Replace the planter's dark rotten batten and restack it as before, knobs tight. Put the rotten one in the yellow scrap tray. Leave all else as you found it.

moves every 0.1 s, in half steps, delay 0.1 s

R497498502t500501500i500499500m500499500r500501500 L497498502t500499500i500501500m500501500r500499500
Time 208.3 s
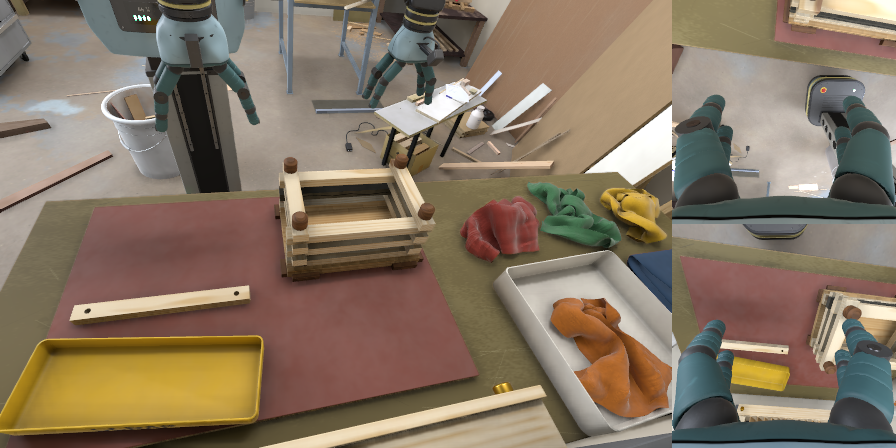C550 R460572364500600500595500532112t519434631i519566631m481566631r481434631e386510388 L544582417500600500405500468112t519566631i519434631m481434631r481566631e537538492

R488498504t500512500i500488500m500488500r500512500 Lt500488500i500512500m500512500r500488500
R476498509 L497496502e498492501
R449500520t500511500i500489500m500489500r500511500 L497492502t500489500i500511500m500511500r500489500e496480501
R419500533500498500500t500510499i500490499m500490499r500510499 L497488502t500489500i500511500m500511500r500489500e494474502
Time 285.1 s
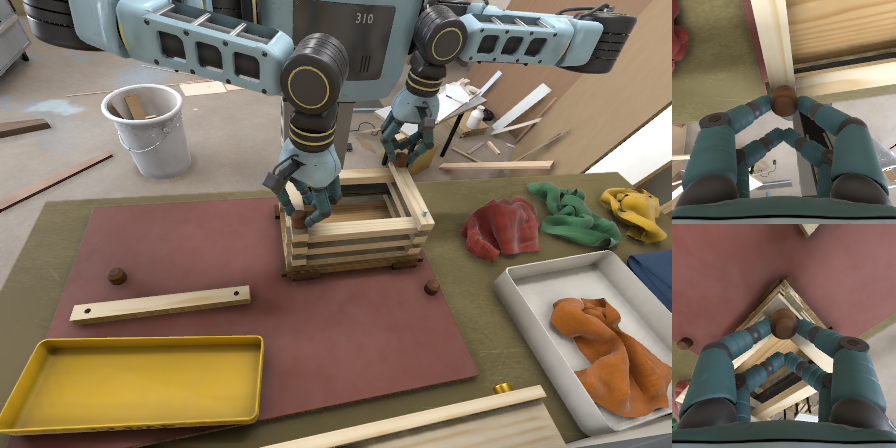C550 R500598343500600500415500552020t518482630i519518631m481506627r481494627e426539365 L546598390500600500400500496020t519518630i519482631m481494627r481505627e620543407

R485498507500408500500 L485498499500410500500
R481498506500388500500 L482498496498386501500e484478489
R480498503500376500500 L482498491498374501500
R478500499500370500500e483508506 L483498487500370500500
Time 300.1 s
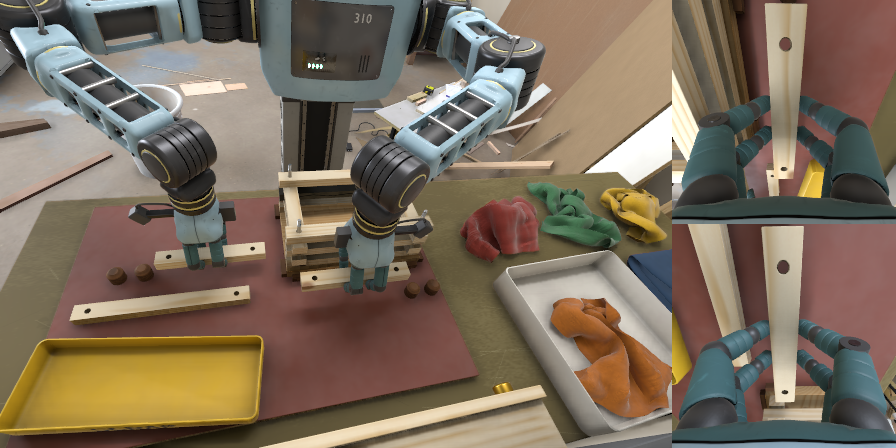C550 R459625334500600501481500598021t518482630i519519631m481519631r481482631e400555381 L522616323500600501519501402020t519519630i519482631m481482631r481519631e573551380

R501530504 L503574501
L499554504
L501530504
L501514504
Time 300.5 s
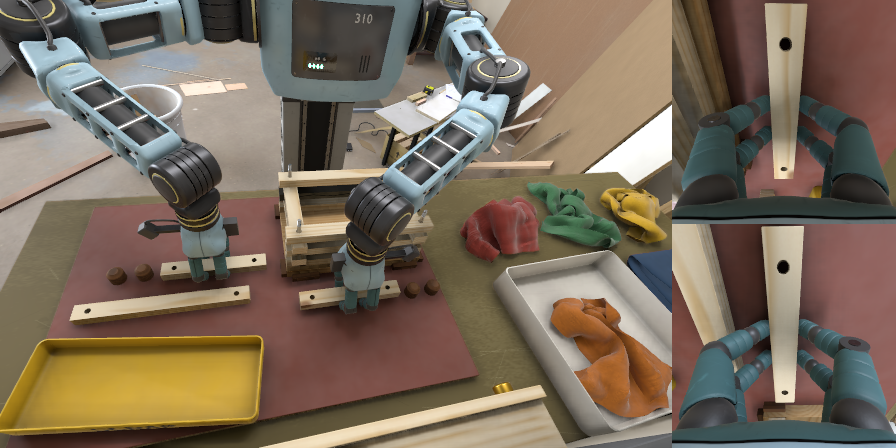C550 R459632334500600500481500598021t518482630i519518631m481519631r481482631e401557380 L522630323500600500520501402020t519519630i519482631m481482631r481519631e572558380

hold
hold
hold
R501498502 Li500518492r500480491
hold
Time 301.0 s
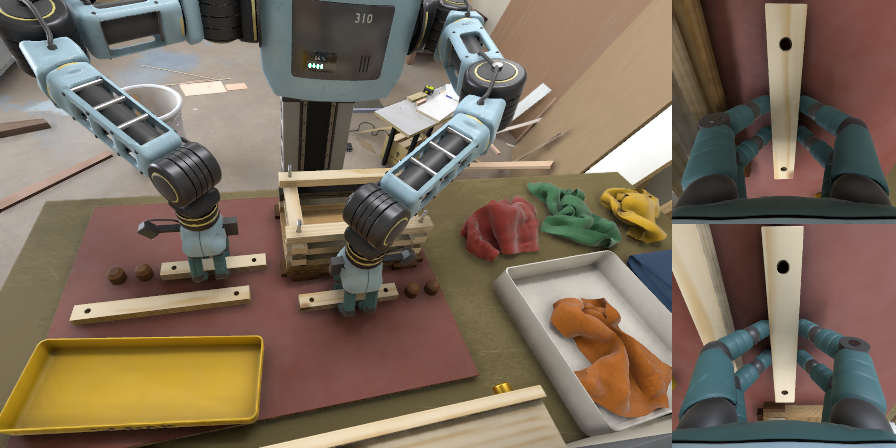C550 R459632335500600500481500598021t518482630i519518631m481519631r481482631e401557380 L522632323500600500520500402020t519519630i519482631m481482631r481519631e571559380

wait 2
Rt500509497i500485494m500484494r500515494 Lt500491497i500515495m500516494r500484494
Rt500503499i500494498m500494498r500506498 Lt500497499i500506498m500506498r500494498
R503500501t500499500i500501500m500501500r500499500 Lt500501500i500499500m500499500r500501500
Rt500497500i500503500m500503500r500497500 Lt500503500i500497500m500497500r500503500
Rt500495500i500505500m500505500r500495500 Lt500505500i500495500m500495500r500505500
Rt500492500i500507500m500508500r500492500 Lt500508500i500492500m500492500r500507500
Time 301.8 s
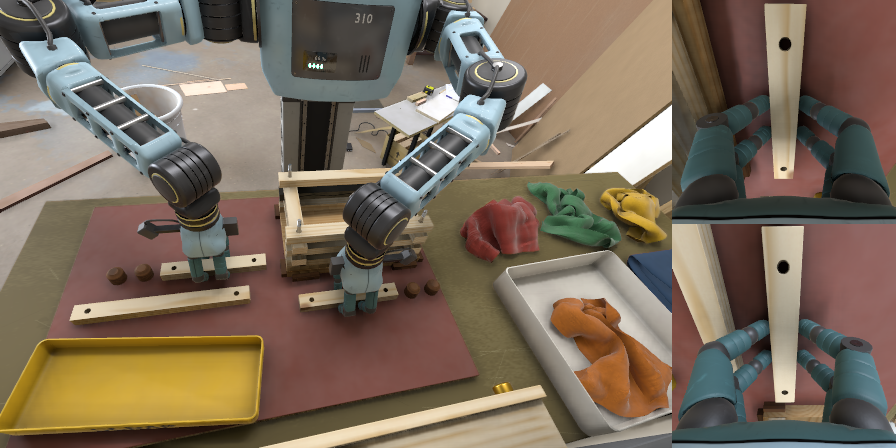C550 R459632334500600500480500598026t518479630i519521631m481521631r481479631e401557380 L522632323500600500520500402025t519521630i519479631m481479631r481521631e571559380

Lt500506500
R501498504 Li500496500
Rr500498500 Lm500498500
Rt500500501m500501500
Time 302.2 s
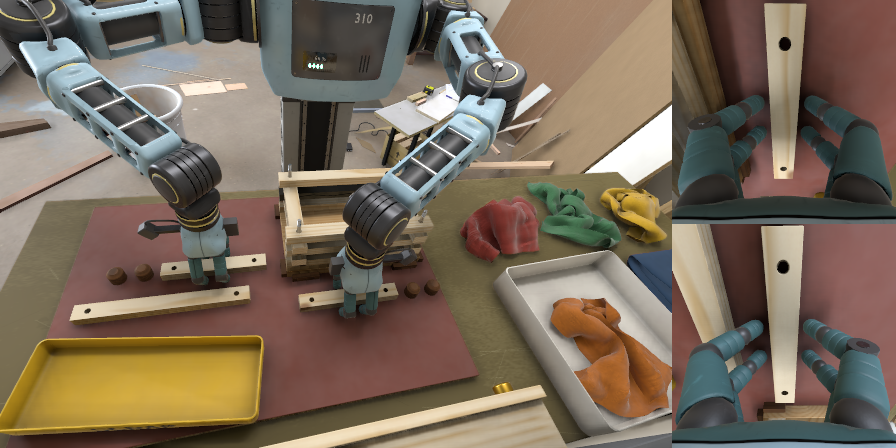C550 R459632334500600500480500598039t518472630i519527631m481528631r481473631e401557380 L522632323500600500520500402039t519528630i519473631m481473631r481527631e571559380

R501496502 L503496501
R501486502 L503486501
R503472503 L503472503
R509450508 L501446504
R515428514 L501424504
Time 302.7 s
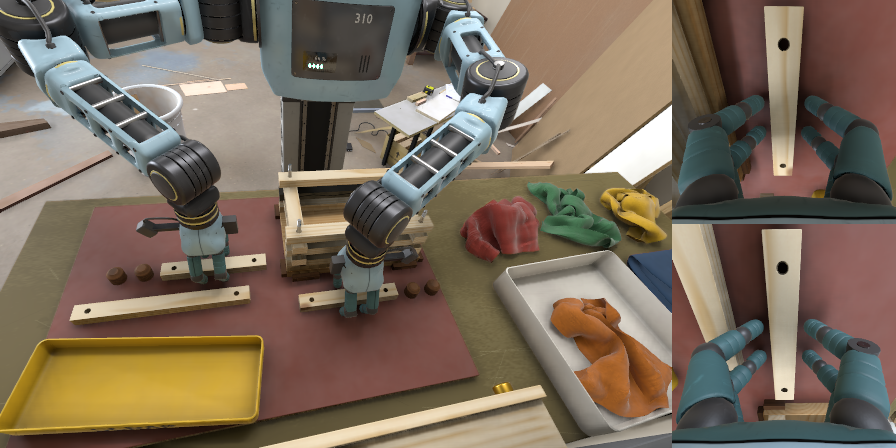C550 R459630334500600500480500598039t518472631i519527631m481528631r481472631e401557380 L522630323500600500520500402039t519528630i519473631m481472631r481527631e572558380

R534414531 L502408506
R554406547 L504402507
R576404569 L514400523
R593404582e538462468 L524402540
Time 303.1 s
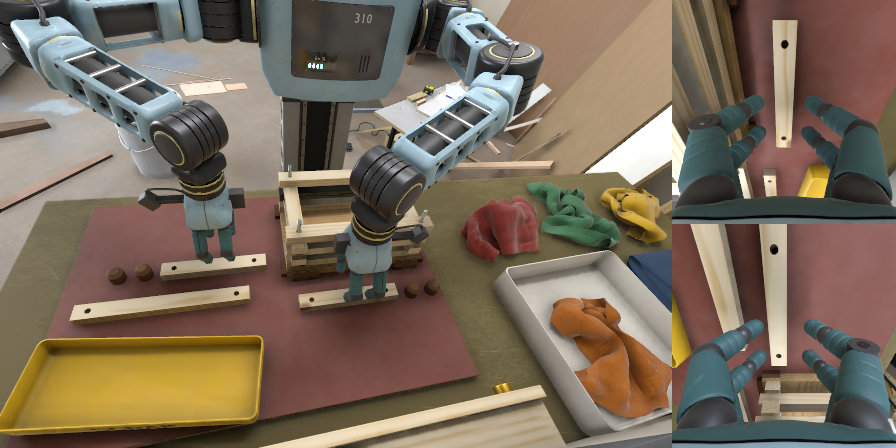C550 R464616339500600499481501598039t518472631i519527631m481528631r481472631e400553381 L522615323500600500520500402039t519528630i519473631m481472631r481528631e574551380

R602404590e547452463 L541410571
R605408593 L555424593
R606422595 L559460600
R604440596 L552498592
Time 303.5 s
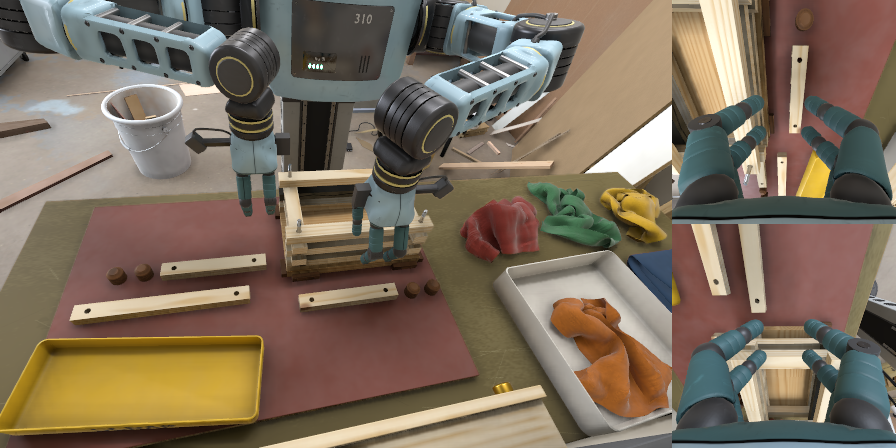C550 R481599353500600499480501598039t518472631i519527631m481528631r481472631e408545375 L528599333500600499520499402039t519528630i519473631m481472631r481528631e587542384

R603468592 L537536566
R597496587 L522558541
R581528572 L511560520
R562550557 L503546509
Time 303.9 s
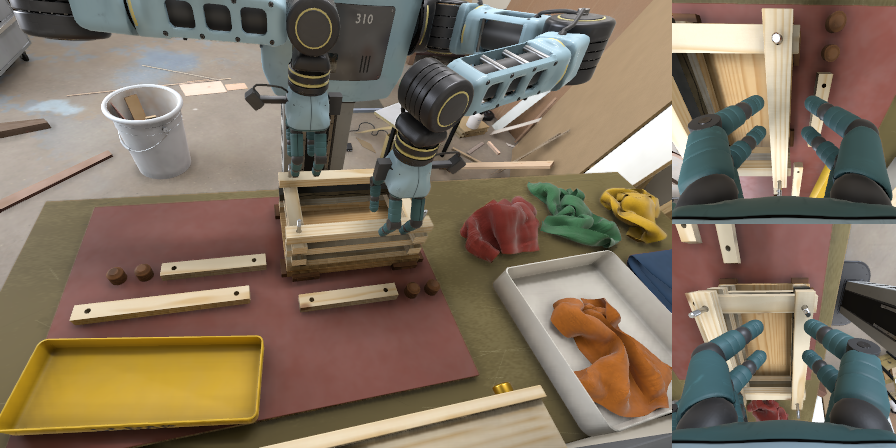C550 R499592369499600499480501598039t518472631i519527631m481528631r481472631e423539367 L536602346500600499520499402039t519528630i519473631m481472631r481528631e599542389

R537568536 L499526504
R518574521
R508562510
R502544506
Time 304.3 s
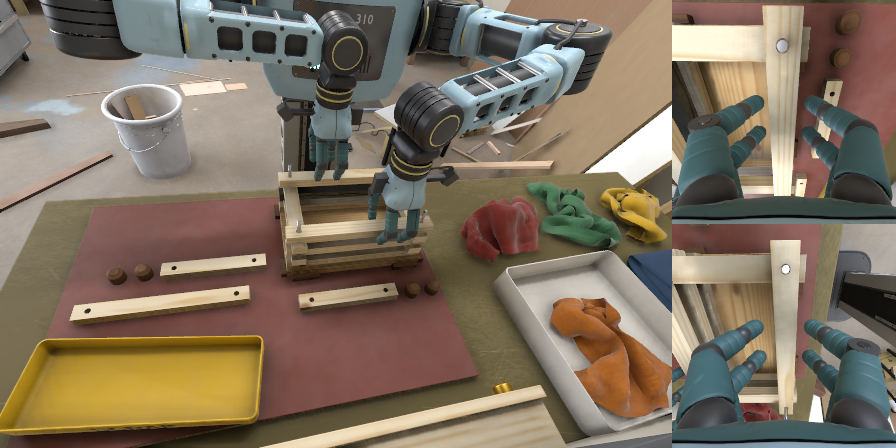C550 R507603376499600500480500598039t518472631i519527631m481528631r481472631e433541363 L536609347500600500520500402039t519528630i519473631m481472631r481528631e600544389

hold
R501510502e500498500
hold
hold
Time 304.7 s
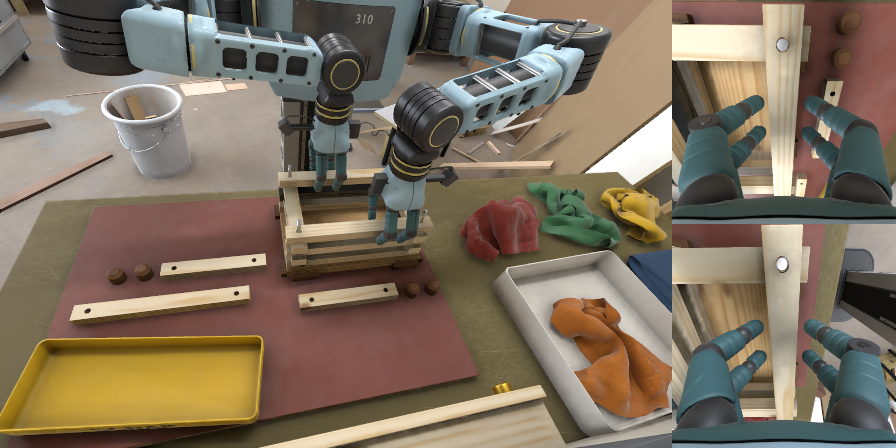C550 R507608377500600500480500598039t518472631i519527631m481528631r481472631e433544362 L536609347500600500520500402039t519528630i519473631m481472631r481528631e600544389

hold
R499498503t500505500i500496500m500496500r500504500 Lt500496500i500504500m500505500r500496500
Rt500512500i500489500m500488500r500512500 Lt500489500i500512500m500512500r500489500
Rt500513500i500489500 Lm500512500r500489500
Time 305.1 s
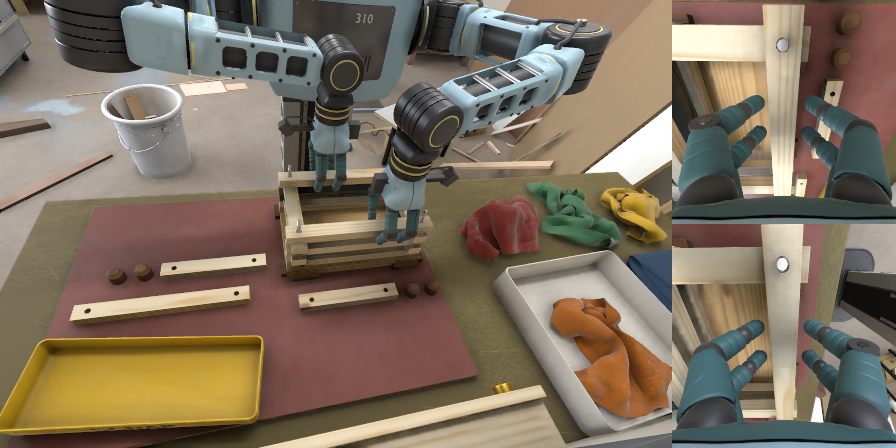C550 R507609377500600500480500598035t518475631i519526631m481527631r481474631e433543362 L536609347500600500520500402036t519526630i519474631m481474631r481526631e600544389

Rt500506500i500490500m500489500r500510500 Lt500492501i500507500m500507500r500492500
Ri500499500m500499500r500501500 Lt500499499i500505498m500505498r500496498
Rt500507497i500492497m500492497r500507497 Lt500494497i500513494m500513494r500488495
Rt500513495i500485494m500484494r500515494 Lt500488495i500521491m500521491r500481492
Rt500516494i500478491m500478491r500521491 Li500519492
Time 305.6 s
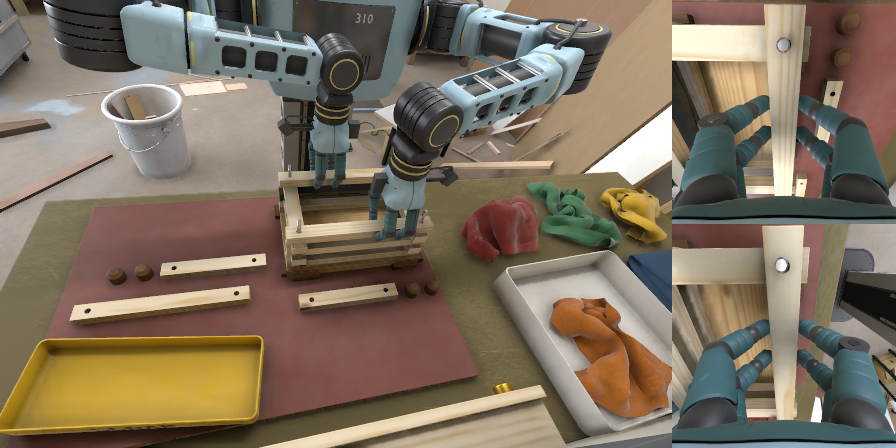C550 R507608377500600500480500598023t518481632i519520631m481520632r481481631e433543362 L536609347500600500520500402022t519519631i519481631m481481631r481519631e599544389

Rt500515494i500479491 L501498502t500489496m500519492
Rm500479491
R501496502 L501496502
R501486502 L501486502
R501472502 L501474502
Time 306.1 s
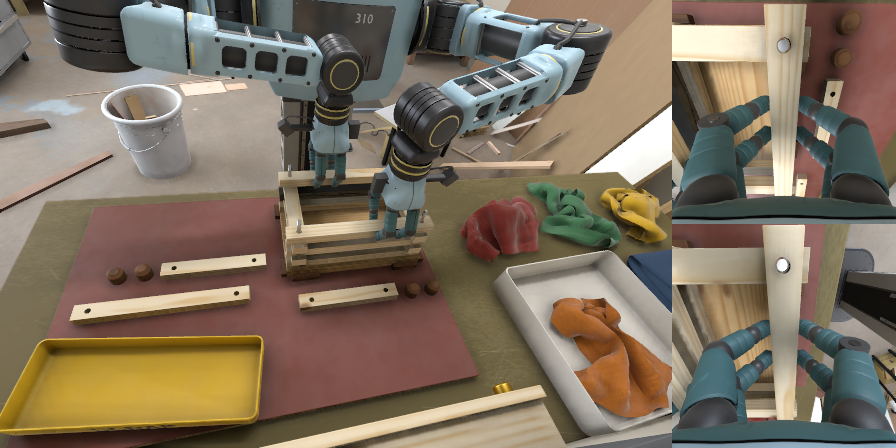C550 R507608377500600500480500598021t518482631i519519631m481519631r481482631e433543362 L536608347500600500520500402021t519518630i519482630m481482631r481519630e600544389

R499446503 L501450502
R499424503 L499428503
R499412503 L499424503
R496418501 L500436500
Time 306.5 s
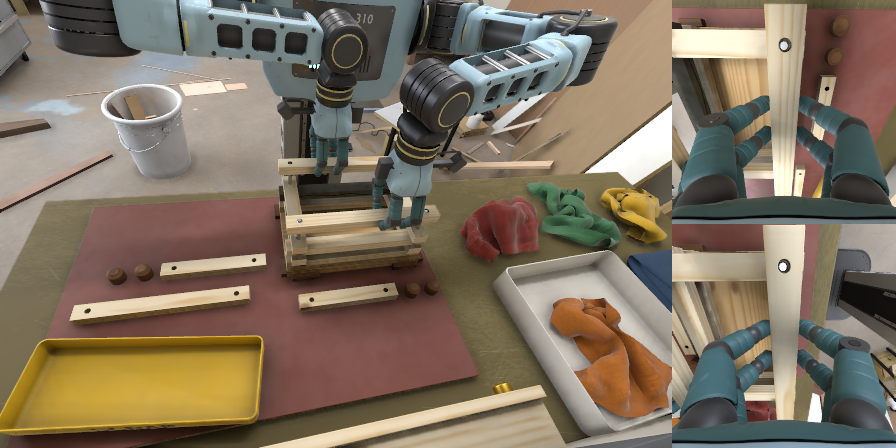C550 R507598377500600500480500598021t518482631i519519631m481519631r481482631e432540363 L536599347500600500520500402021t519519630i519482630m481482631r481519630e600541390

R479440494 L506462487
R458464482 L514484468
R427484470 L528512440
R399494458 L538536413
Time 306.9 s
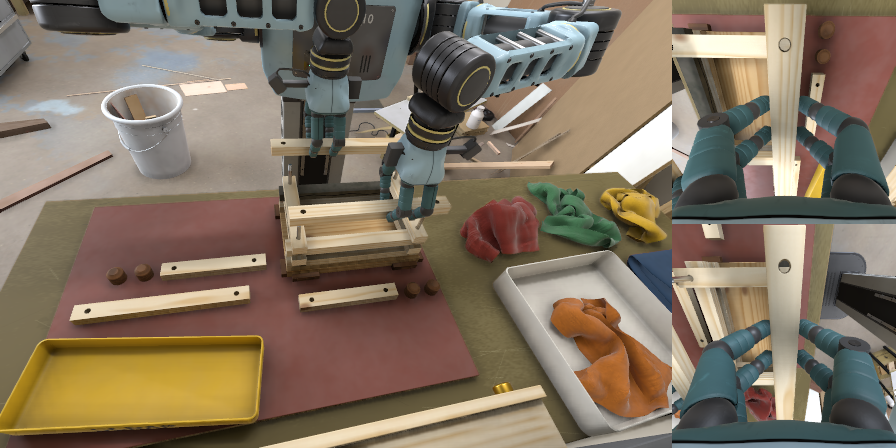C550 R503588375500600500480500598021t518483631i519519631m481519631r481482631e428536366 L538593343500600500520500402021t519519630i519482630m481482631r481519630e599539390

R380498452 L548560393
R370500447 L554576385
R368506446 L552586392
R366516446e405534587 L547590408
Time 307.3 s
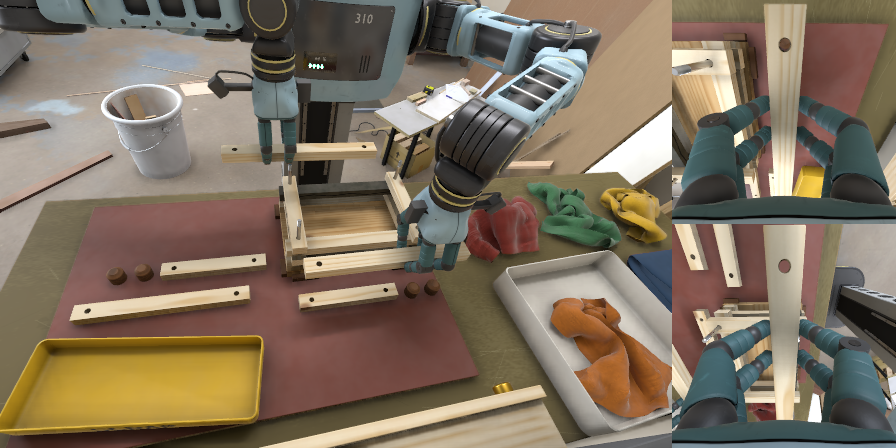C550 R482588366501600500480500598021t518483631i519519631m481519631r481482631e409541375 L546604324499600501520501402021t519519630i519482630m481482631r481519630e594545386

R366536448 L533592436
R366556448 L521592461
R368576447 L511588482
R371586449 L506582494
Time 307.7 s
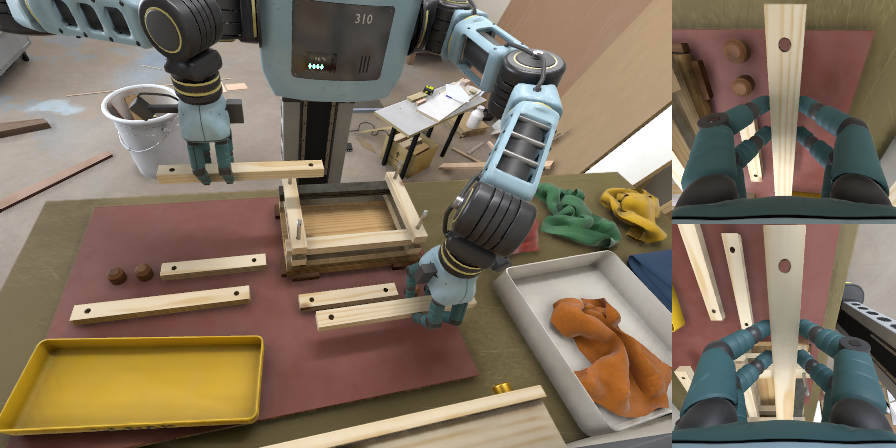C550 R458595356501600500480500598021t518483631i519519631m481519631r481482631e393548391 L551620313499600501520501402021t519519630i519482630m481482631r481519630e585554382

R385592454 L504566501
R406594464 L501544502
R437596477 L501524502
R464594487
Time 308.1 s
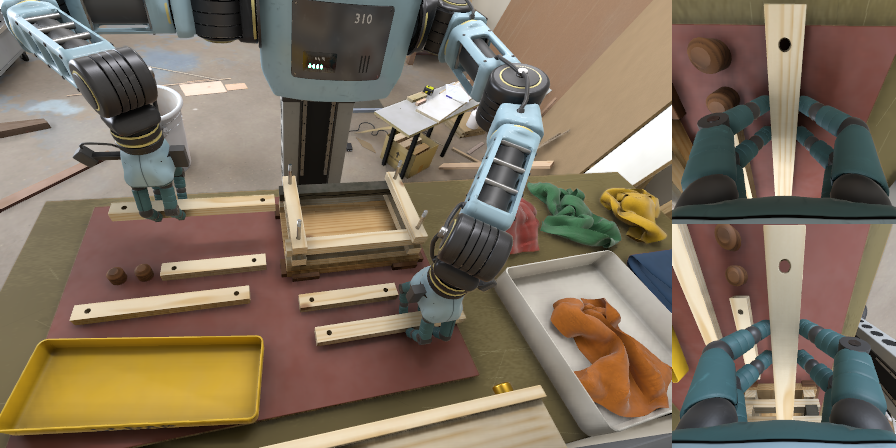C550 R439611348501600501481499598021t518483631i519519631m481519631r481482631e386555403 L552631312500600500520500402021t519519630i519482630m481482631r481519630e582561381

R486592496 L501502504
R496586501
R501568502
R501548502
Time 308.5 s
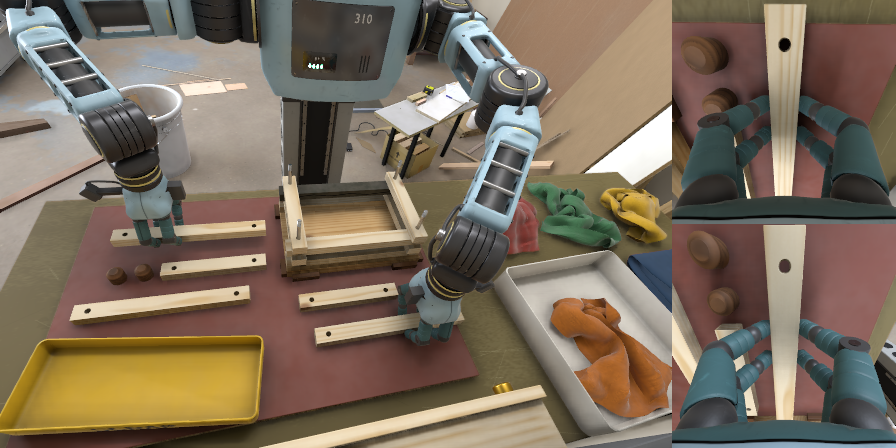C550 R436628347500600501480499598021t518483631i519519631m481519631r481482631e386557403 L552632312500600500520500402021t519519630i519482630m481482630r481519630e582561381

R503524501
R503510503
hold
hold
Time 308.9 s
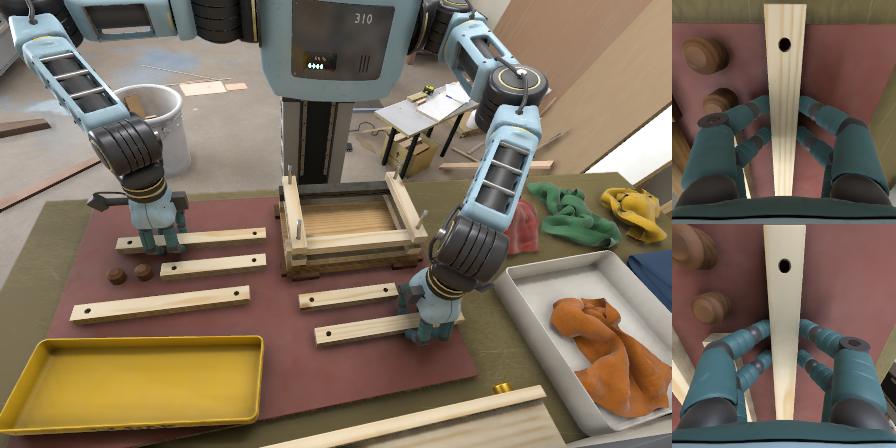C550 R436632346500600500480500598021t518483631i519519631m481519631r481482631e387558402 L552632312500600500520500402021t519519630i519482630m481482630r481519630e582561381

R501498502
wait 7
Rt500510497i500484494m500484494r500515495 Lt500492497i500514495m500514495r500486495
R501500502t500504499i500494498m500494498r500505498 Lt500497499i500505498m500505498r500495498
R503502503t500499500i500501500m500501500r500499500 Lt500501500i500499500m500499500r500501500
Rt500497500i500503500m500503500r500497500 Lt500503500i500497500m500497500r500503500
Rt500495500i500505500m500505500r500495500 Lt500505500i500495500m500495500r500505500
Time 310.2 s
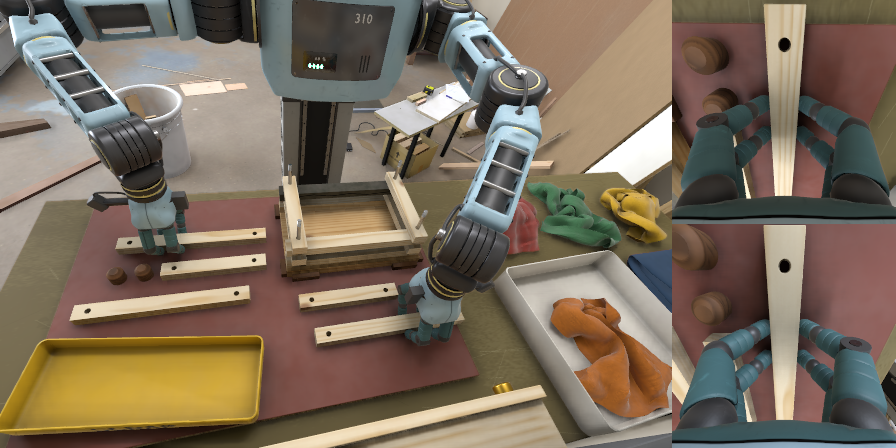C550 R436632346500600500480500598024t518481631i519521631m481520631r481481631e387558402 L552632312500600500520500402024t519520630i519480631m481480631r481520630e582561381

R501502502t500490500i500509500m500509500r500491500 Lt500507500i500493500m500492500r500507500
Rt500490500i500509500m500509500r500493500 Lm500494500
Rt500490500i500509500m500509500 Lt500503501
Lt500501501
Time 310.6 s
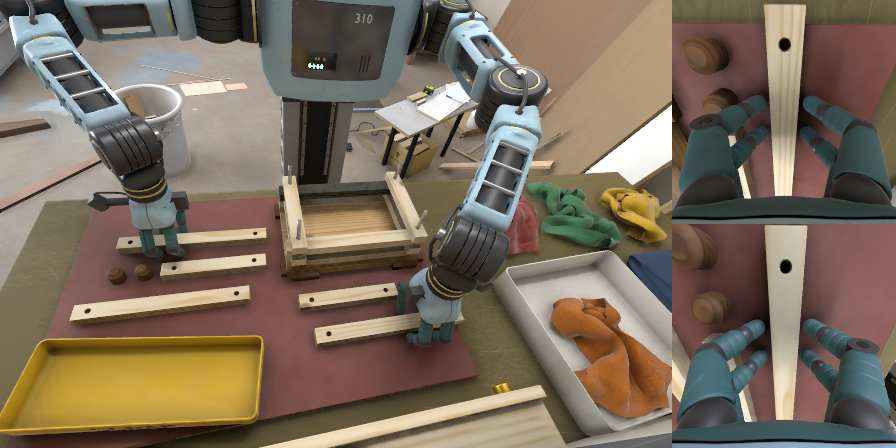C550 R436632346500600500480500598039t518473631i519528631m481527631r481473631e387558402 L552632312500600500520500402037t519527630i519474631m481473631r481526631e582561381

Rm500505500
Rt500502499i500496499m500496499r500505499
Rt500510498i500486497m500485497r500513497
Rt500516497i500477495m500477495r500521494
Rt500514497i500479494m500479494r500519494
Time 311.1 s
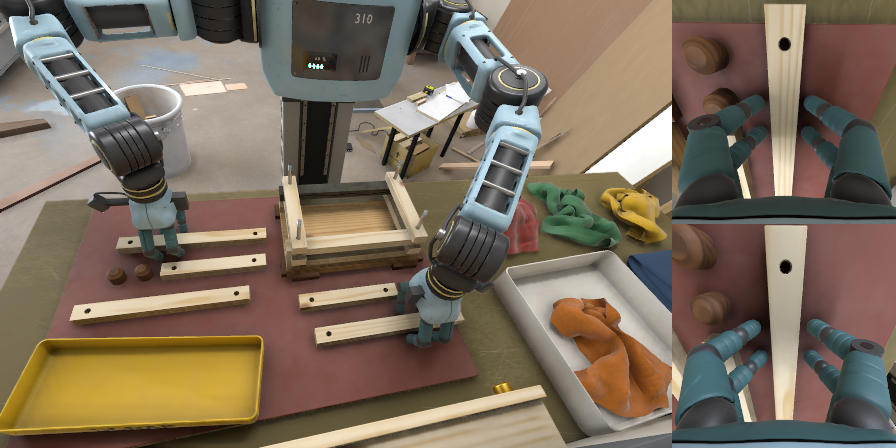C550 R436632346500600500480500598040t518472630i519528630m481527630r481476630e387558402 L552632312500600500520500402038t519527631i519473631m481473631r481527631e582561381

Rt500495502i500507502m500507502r500490502
Rt500491503i500511503m500510503r500488503
R503496503t500490502i500513503m500512502r500487502 L503496503
R503488503500498500500t500492501i500506501m500508501r500493501 L501484504
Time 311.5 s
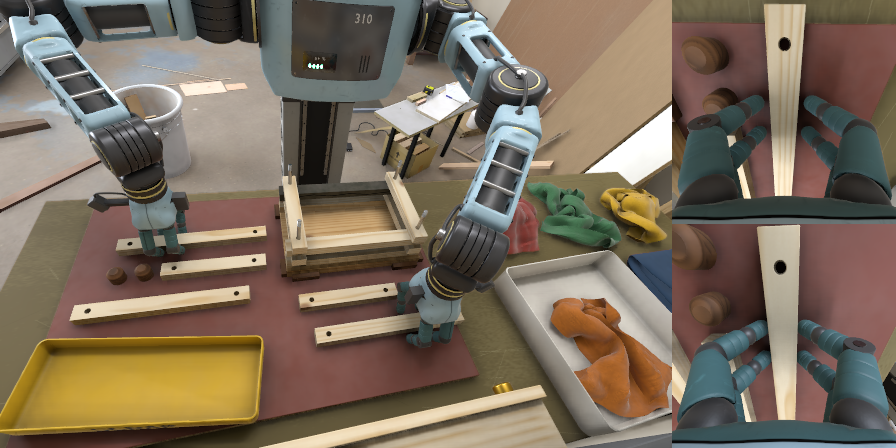C550 R436632347500600500480500598031t518476630i519523630m481523630r481477630e387558402 L552632312500600500520500402038t519527631i519473631m481473631r481527631e582561381

R510474503500494500500t500495501m500505501 L501468502
R527450506500480500500t501500500i500499500m500499500r500501500 L501442502
R550428511500462500500t500503500r500502500 L501420504
R581414515500438500500 L503404508500504500500
